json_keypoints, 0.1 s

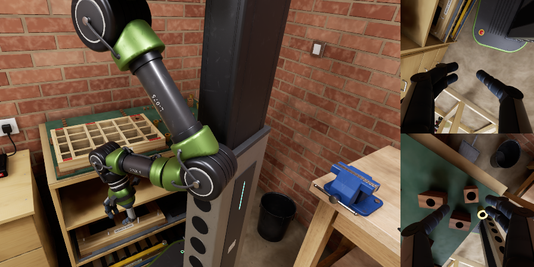R 230 -528 948, 3 -6 -100, -96 -29 -1, 64, tips 0 -41 145, 12 40 146, -12 40 147. L 133 228 835, 20 3 -98, -97 -15 -21, 32, tips 0 25 145, 12 -24 146, -12 -24 146. Base. Camera -417 563 1513, 51 -70 -49, -78 -62 7
{"right": {"points": [226.9, -521.0, 1067.4, 270.5, -516.1, 948.0, 190.0, -540.4, 947.2], "thumb": [0.0, -40.9, 145.2], "index": [11.5, 40.2, 146.3], "middle": [-11.5, 40.3, 146.6]}, "left": {"points": [108.8, 224.3, 952.4, 108.0, 224.1, 829.6, 158.6, 231.7, 840.4], "thumb": [0.0, 25.2, 145.4], "index": [11.5, -24.2, 146.1], "middle": [-11.5, -24.2, 146.1]}, "base": [0.0, 0.0, 0.000]}

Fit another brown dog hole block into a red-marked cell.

{"right": {"points": [219.7, -530.6, 1053.4, 263.1, -526.8, 933.9, 181.9, -550.7, 933.6], "thumb": [0.0, -41.2, 145.2], "index": [11.5, 40.6, 146.4], "middle": [-11.5, 40.6, 146.7]}, "left": {"points": [108.9, 224.5, 952.3, 108.0, 224.3, 829.5, 158.7, 231.9, 840.3], "thumb": [0.0, 25.2, 145.3], "index": [11.5, -24.5, 146.2], "middle": [-11.5, -24.5, 146.2]}, "base": [-0.1, 0.0, 0.000]}
